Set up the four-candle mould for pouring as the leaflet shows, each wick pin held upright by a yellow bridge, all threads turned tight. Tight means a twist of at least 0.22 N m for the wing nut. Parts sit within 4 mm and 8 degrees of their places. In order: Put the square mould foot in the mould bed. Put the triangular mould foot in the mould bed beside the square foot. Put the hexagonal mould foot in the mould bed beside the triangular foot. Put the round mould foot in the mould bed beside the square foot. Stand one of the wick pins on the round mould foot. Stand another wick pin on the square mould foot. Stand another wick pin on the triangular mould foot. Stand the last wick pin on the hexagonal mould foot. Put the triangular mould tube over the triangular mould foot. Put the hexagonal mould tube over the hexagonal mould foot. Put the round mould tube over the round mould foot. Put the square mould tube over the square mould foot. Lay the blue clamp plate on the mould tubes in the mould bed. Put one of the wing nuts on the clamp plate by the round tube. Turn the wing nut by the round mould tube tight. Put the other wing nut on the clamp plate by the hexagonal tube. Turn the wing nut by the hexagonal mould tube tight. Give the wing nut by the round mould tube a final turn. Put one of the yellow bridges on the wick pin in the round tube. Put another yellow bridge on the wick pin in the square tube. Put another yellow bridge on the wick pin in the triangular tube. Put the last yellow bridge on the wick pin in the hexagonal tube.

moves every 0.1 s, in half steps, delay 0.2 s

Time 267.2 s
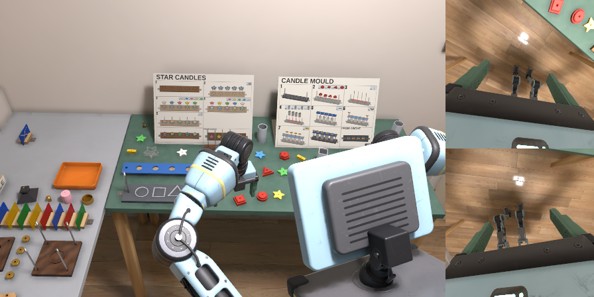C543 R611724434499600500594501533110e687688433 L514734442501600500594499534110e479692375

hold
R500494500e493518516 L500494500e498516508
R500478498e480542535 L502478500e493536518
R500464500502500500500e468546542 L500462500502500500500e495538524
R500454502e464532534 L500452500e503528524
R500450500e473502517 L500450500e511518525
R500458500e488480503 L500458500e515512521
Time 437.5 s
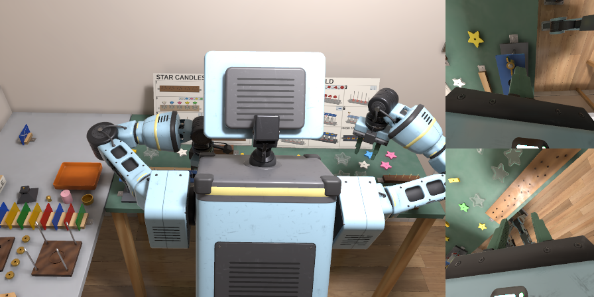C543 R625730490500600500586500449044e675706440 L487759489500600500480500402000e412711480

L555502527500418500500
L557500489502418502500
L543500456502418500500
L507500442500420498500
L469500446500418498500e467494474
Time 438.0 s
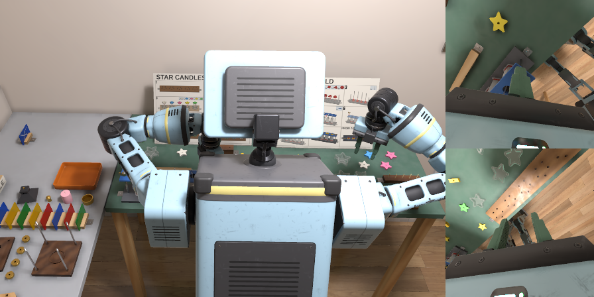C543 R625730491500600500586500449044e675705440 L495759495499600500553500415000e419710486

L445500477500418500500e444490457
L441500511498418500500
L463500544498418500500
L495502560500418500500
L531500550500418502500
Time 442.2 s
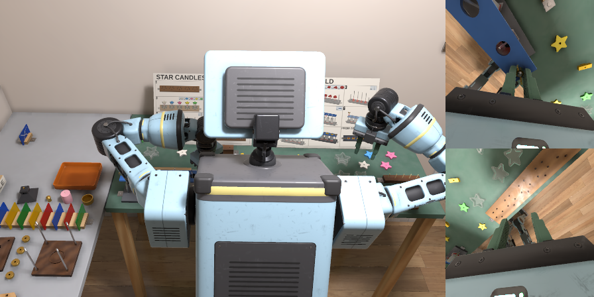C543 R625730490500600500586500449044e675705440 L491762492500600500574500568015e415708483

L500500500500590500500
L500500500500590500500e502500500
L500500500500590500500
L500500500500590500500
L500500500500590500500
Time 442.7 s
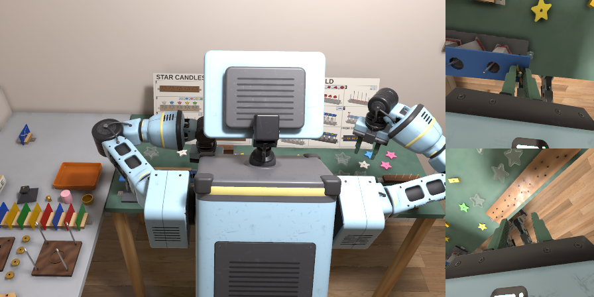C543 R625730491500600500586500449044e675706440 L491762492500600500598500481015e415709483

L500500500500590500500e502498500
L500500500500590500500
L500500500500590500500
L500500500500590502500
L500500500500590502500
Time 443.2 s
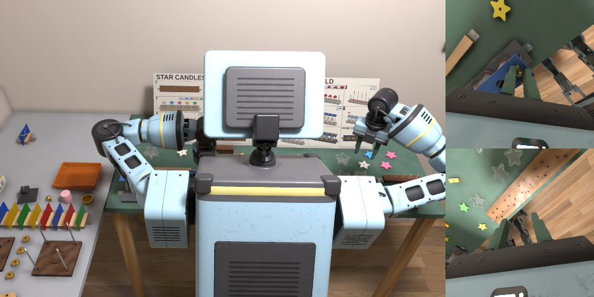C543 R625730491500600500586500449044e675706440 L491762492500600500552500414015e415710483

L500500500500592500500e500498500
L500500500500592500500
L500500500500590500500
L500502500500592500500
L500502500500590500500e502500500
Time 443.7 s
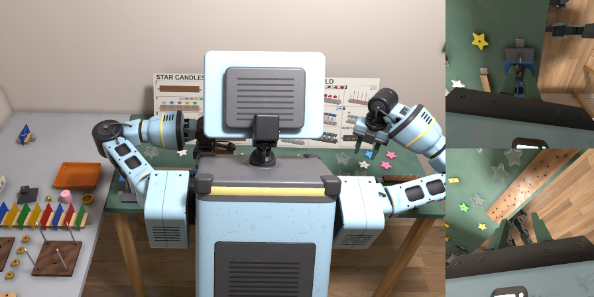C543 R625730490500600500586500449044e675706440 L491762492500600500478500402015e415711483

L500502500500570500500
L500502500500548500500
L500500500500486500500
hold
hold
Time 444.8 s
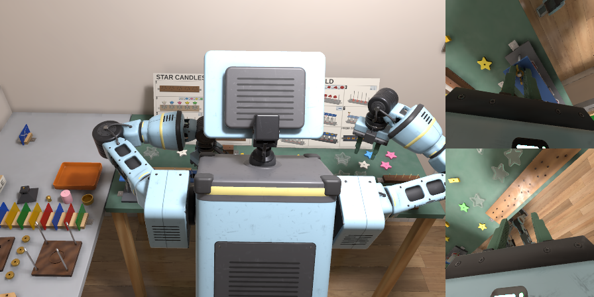C543 R625730491500600500586500449044e675706440 L491762492500600500427500432023e415711483

L500492500
L500470500
L496452500500498500500
L486448501500494500500
L460458502500482500500
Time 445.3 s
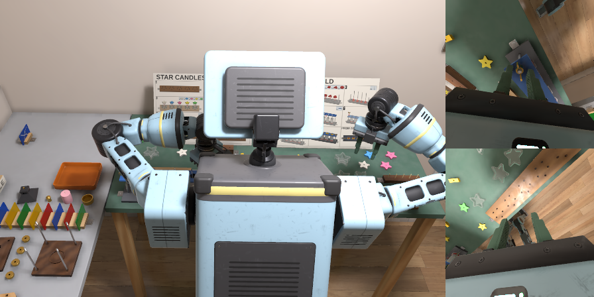C543 R625730491500600500586500449044e675706440 L491759492500600500427500431027e415710483

L418476501500462500500e432488432
L384492500500448500507e412496399
L370498497500442500500
L368500499500440500500
L368500499498438502500
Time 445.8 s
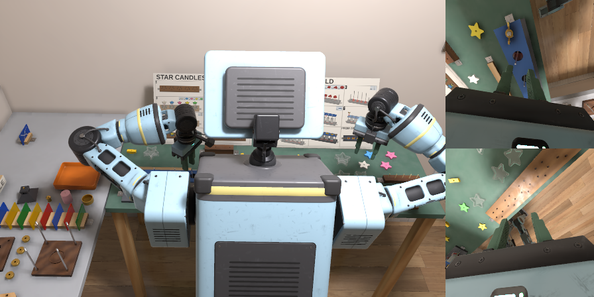C543 R625730491500600500586500449044e675706440 L472750492501600500451501413027e402706469

L370498499498440502500
L370498501500440502500
L370500501500440502500
L374500499500442502500
L394504500500452502500
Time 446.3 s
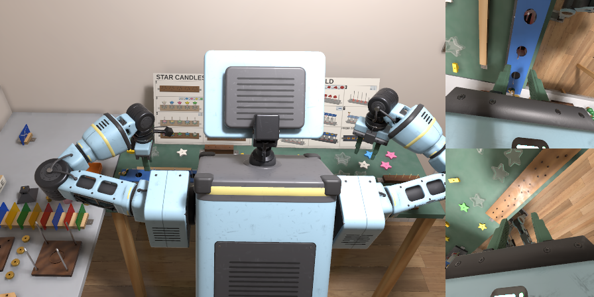C543 R625730490500600500586500449044e675705440 L436750492500600500507500400034e387710437

L432516500502470502500
L470524502502486500500
L490516501500494500500
hold
hold
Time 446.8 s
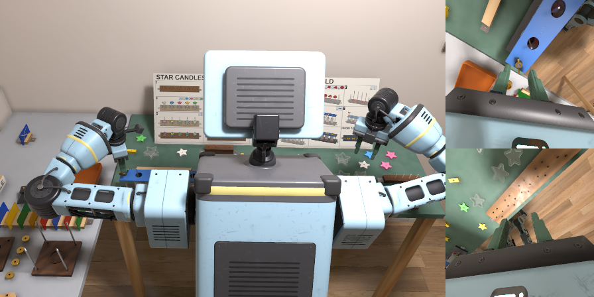C543 R625730490500600500586500449044e675705440 L416753491501600500537500407034e385711422

hold
hold
L502516502
L502532504500500502500
L500538502
L500534500
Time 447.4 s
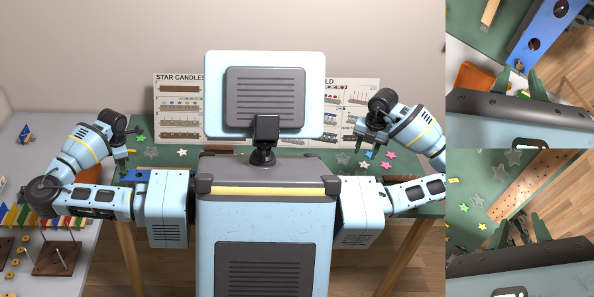C543 R625730490500600500586500449044e675705440 L416756492500600500537500407034e385711422

L500520500
hold
hold
L500500500500500500466
hold
hold
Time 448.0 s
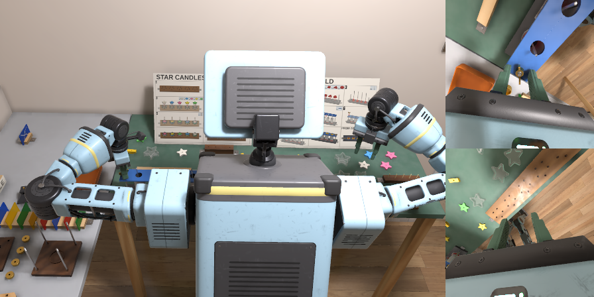C543 R625730491500600500586500449044e675705440 L416761492499600500537500407034e385711422

hold
hold
hold
hold
L500500500500526500500
L500500500500550500500
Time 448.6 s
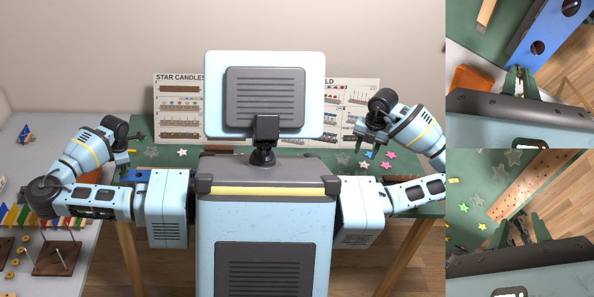C543 R625730491500600500586500449044e675705440 L416761492499600500537500407015e385711422

L500500500500562500500
L500500500500562500500
L500500500500562500500
L500500500498560500500
L500500500498560500500
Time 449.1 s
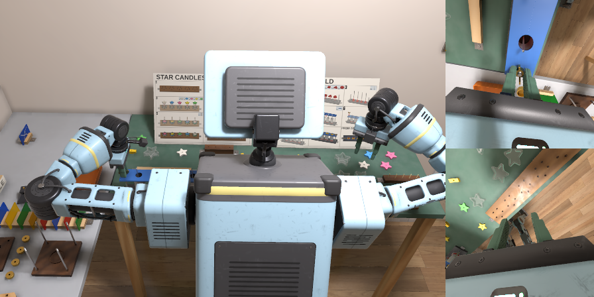C543 R625730490500600500586500449044e675705440 L416761492499600500492500400015e385711422

L500500500500562500500
L500500500500562500500
L500500500500562500500
L500500502500562500500
L500500502500562500500
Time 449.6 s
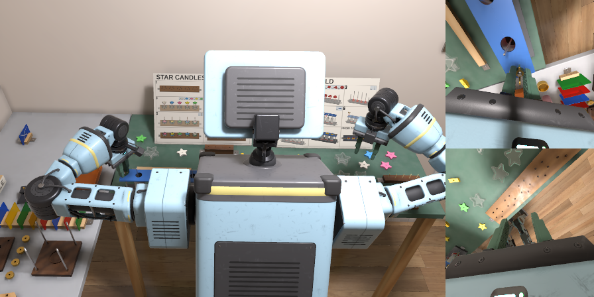C543 R625730490500600500586500449044e675705440 L416761492500600500440500420015e385711422

L500500502500562500500
L500500502500562500500
L502500502500562500500
L502500502500562500500e500506502
L502500502500562500500
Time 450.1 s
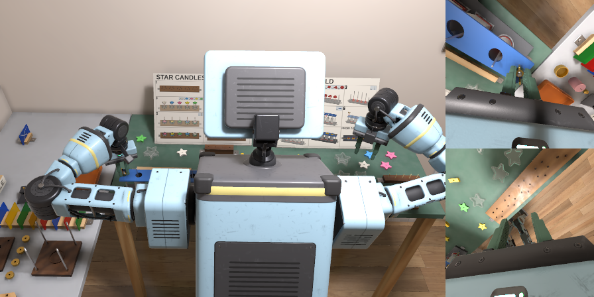C543 R625730490500600500586500449044e675705440 L416761492500600500406500465015e385711422

L502500500500562500500
L502500500500562500500
L502500500500558500500
L502500500500538500500
hold
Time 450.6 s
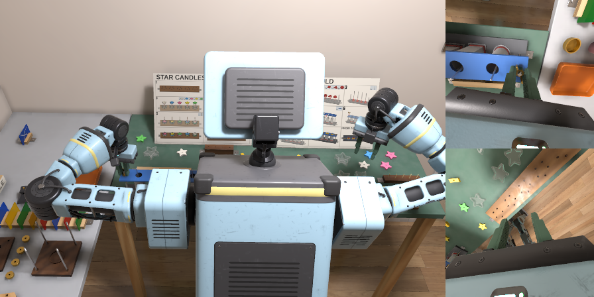C543 R625730491500600500586500449044e675706441 L416761492499600500401499514015e385711422

hold
hold
L502500500500502500528
hold
hold
hold
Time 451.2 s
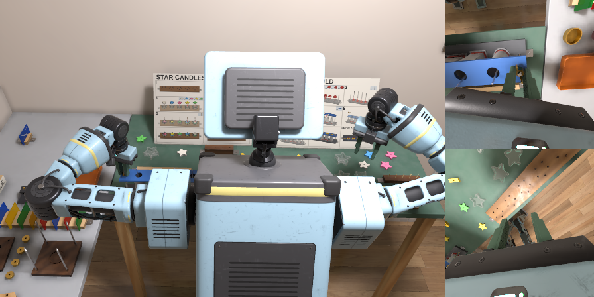C543 R625730491500600500586500449044e675706441 L416761492499600500405499531019e385711422

L500500500500492500500
L500500500500454500500
L500500500500412500500
L498500500500392500500
L500500500502388500500
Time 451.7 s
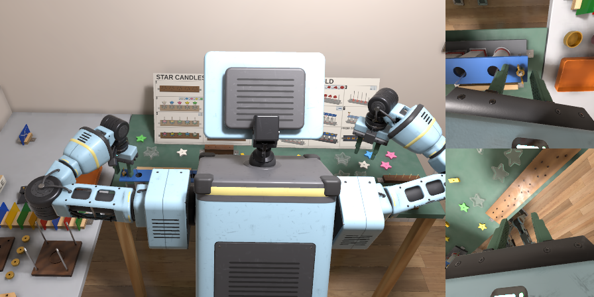C543 R625730491500600500586500449044e675706441 L417761492499600500402499517043e385711422

L500500500502388500500
L500500500500388500500
L500500500500388500500
L500500500502388500500
L500500500502388500500
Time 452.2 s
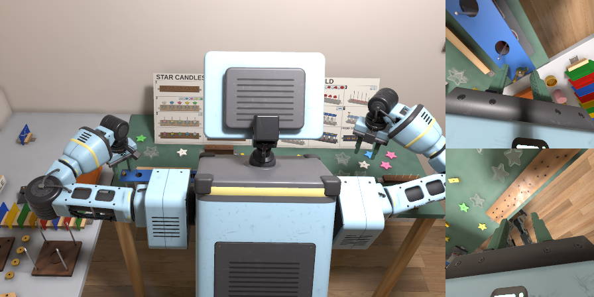C543 R625730490500600500586500449044e675706441 L416761492499600500427500432043e385711422

L500500500500390500500
L500500500500388500500
L500500500502388500500
L500500500502388500500
L500500500500396498460
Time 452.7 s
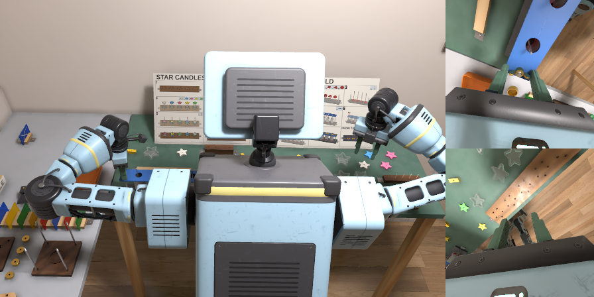C543 R625730491500600500586500449044e675706441 L416761492499600500532500405043e385711422

L500500500500434498460
L500500500500476500460
L500500500
hold
hold
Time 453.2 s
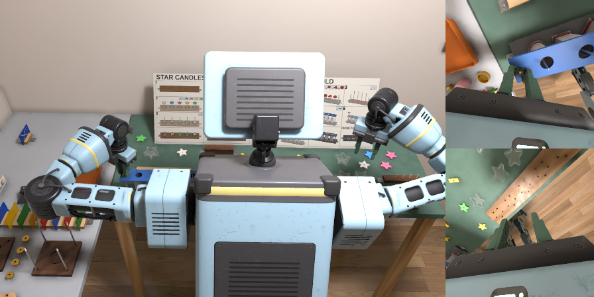C543 R625730491500600500586500449044e675706441 L416761492499600500586500449016e385711422

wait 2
L502500500500526500500
L502500500500552500500
L502500500500562500500
L502500500500564500500
L502500500500564500500
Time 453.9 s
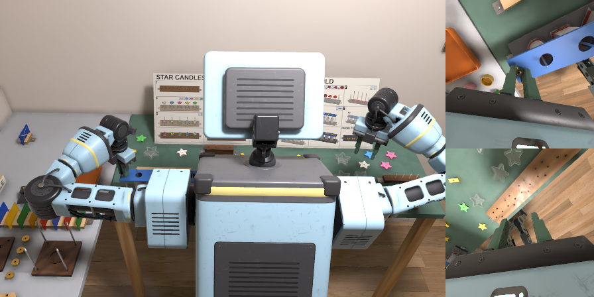C543 R625730491500600500586500449044e675706441 L416761492499600500576500435015e385711422

L502500500500564500500
L502500500500564500500
L502500500500562500500
L500500500500500500500
hold
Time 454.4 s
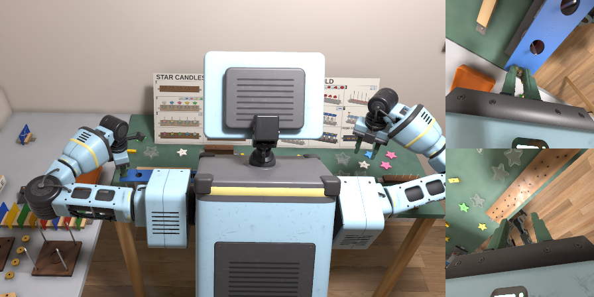C543 R625730491500600500586500449044e675706441 L416761492500600500536500407015e385710422

hold
hold
hold
L500500500500506500512
hold
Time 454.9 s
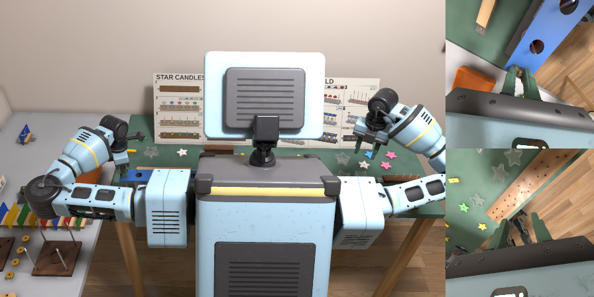C543 R625730491500600500586500449044e675706441 L416761492500600500534500406015e385710422

hold
hold
hold
L500486500
L500462500
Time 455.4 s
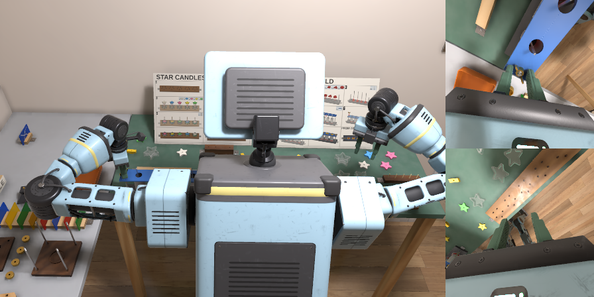C543 R625730491500600500586500449044e675706441 L416761492500600500532500405027e385710422

L500452506
L499458518500504500500
L496486544500508500500
L494520574500514500500
L491544590500518500500
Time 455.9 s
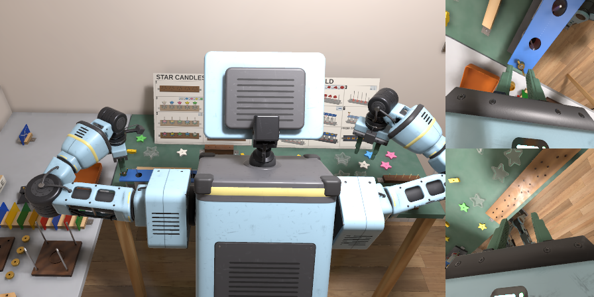C543 R625730490500600500586500449044e675706441 L416753494500600500531500405027e385711424

L491550596500520500500
L491550596500520502500e523528581
L491550596500520502500e529526582
L491548598502520500500
L491552596502520500500
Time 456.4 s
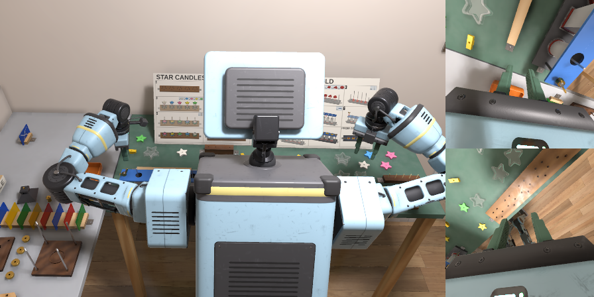C543 R625730491500600500586500449044e675706441 L414762516500600499515499401027e389719445

L491550594502520502500
L491548594502520502500
L492542576502516502500
L493536552502510502500
L494522528
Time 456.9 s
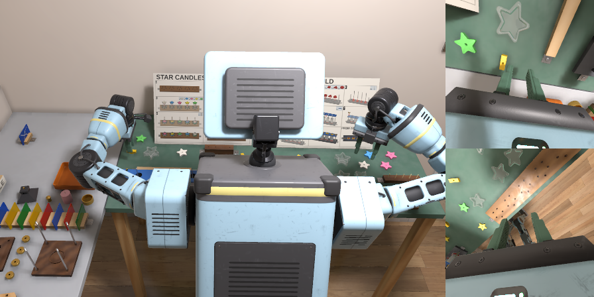C543 R625730491500600500586500449044e675706441 L411775542501600499497499400027e401726466

L497510510502502500500
hold
L500500500
hold
L496510500500498500500
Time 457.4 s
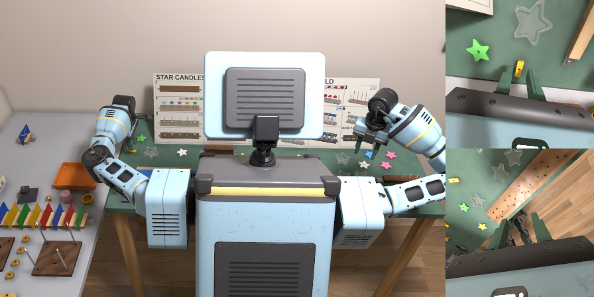C543 R625730491500600500586500449044e675706441 L410780549500600500492500400027e406728472

L490526501500496502500
L490534501500496502500
L494532500
L498522500
L500510500
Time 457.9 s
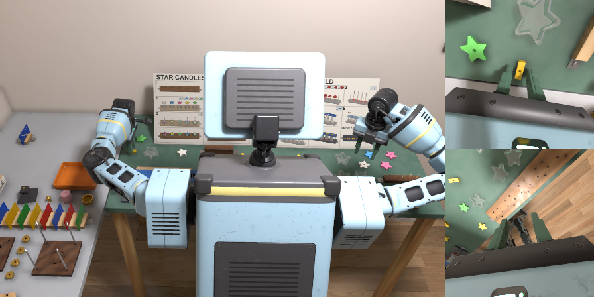C543 R625730491500600500586500449044e675706441 L409785549499600500494500400027e407730472

hold
L500500500500498500473
hold
hold
hold
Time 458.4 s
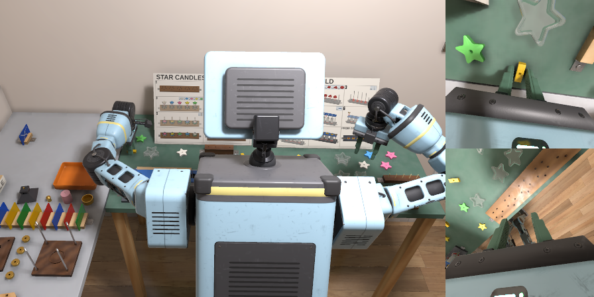C543 R625730491500600500586500449044e675706441 L409788549499600500495500400016e407731472

hold
hold
L502474498
L505446490
L518430463e468470468
L530430436500498500500
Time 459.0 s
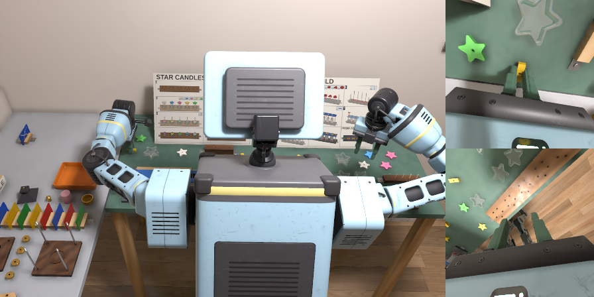C543 R625730491500600500586500449044e675706441 L409784549499600500495500400012e407730472

L539436418
L545448408498496498500
L547454404
L545454404
L545452406498496498500
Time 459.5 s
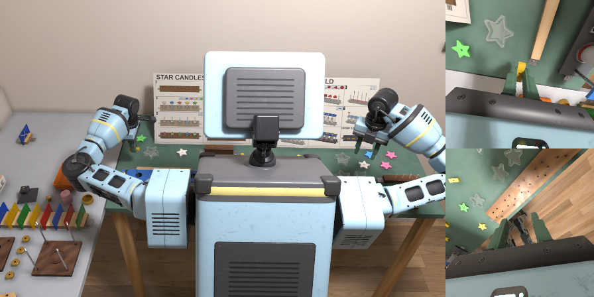C543 R625730491500600500586500449044e675706441 L418768530499600501497501400012e396724459

L547454404
L547454406498496500500
L543458412
L534468432
L523482453498498498500
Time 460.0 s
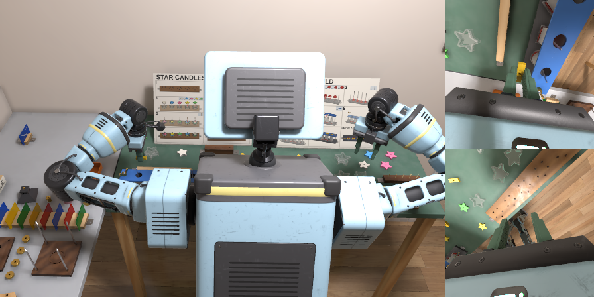C543 R625730490500600500586500449044e675706441 L431755505499600501500501400012e389718444

L511492477
L504498492
hold
hold
hold
L496500500
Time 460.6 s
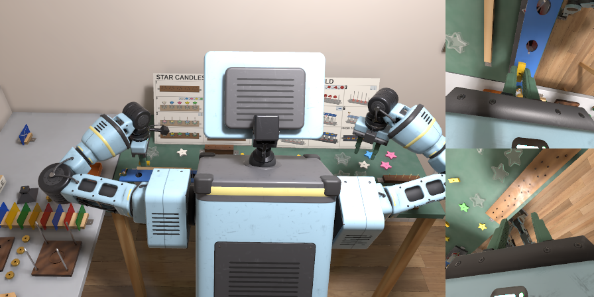C543 R625730491500600500586500449044e675706441 L435752496499600500501500400012e388716439

L492500498
L490500495
L490500495
L490500495
L488500497
L488500497
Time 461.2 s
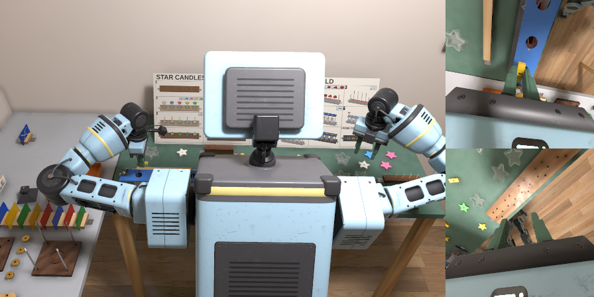C543 R625730490500600500586500449044e675706441 L433752495499600500501500400012e387715437

L490500495
L490500495
L490500495
L490502497
L490502497
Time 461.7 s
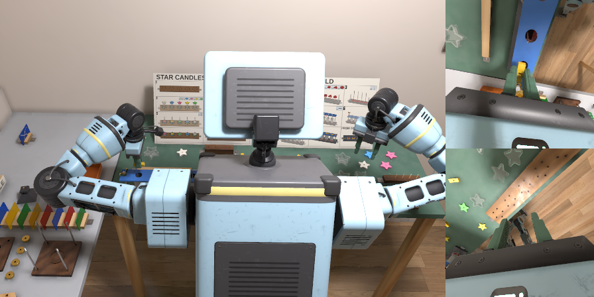C543 R625730491500600500586500449044e675706441 L430752494499600500501500400012e386714434

L490502495
L492504496
L496506498
L500510500
L502510500
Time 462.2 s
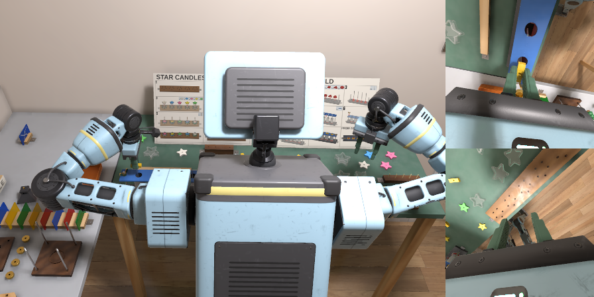C543 R625730491500600500586500449044e675706441 L428752493499600500501500400012e386713431

L502510500
L502510498
L502510496
L502510496
L502510498
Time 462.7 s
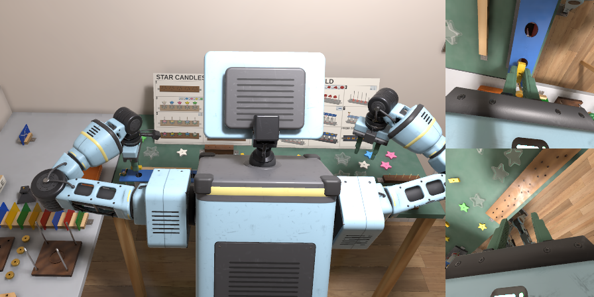C543 R625730491500600500586500449044e675706441 L428755493499600500501500400012e386713431

L504510498
L504510498
L502510498
L500510498
L500512498
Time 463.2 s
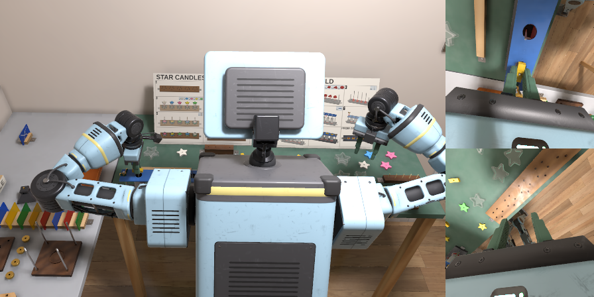C543 R625730491500600500586500449044e675706441 L429758492499600500501500400012e386713430

L500512500
L500510500
L500510500
L500510500
L500510500
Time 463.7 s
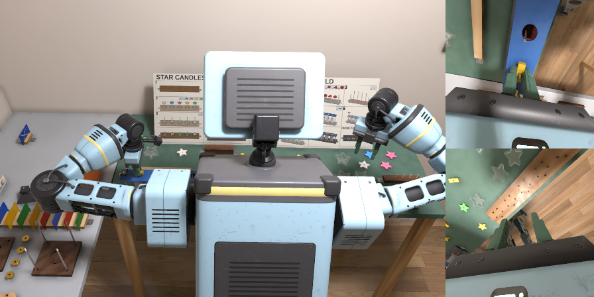C543 R625730491500600500586500449044e675706441 L429760492499600500501500400012e386713430

hold
L500500500
hold
hold
hold
hold
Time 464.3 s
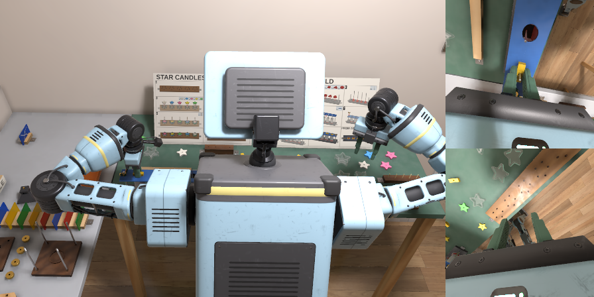C543 R625730490500600500586500449044e675706441 L429762492499600500501500400012e386714429

hold
L500500500500500500510
L500500500500500498509
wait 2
L500492500
L500464500
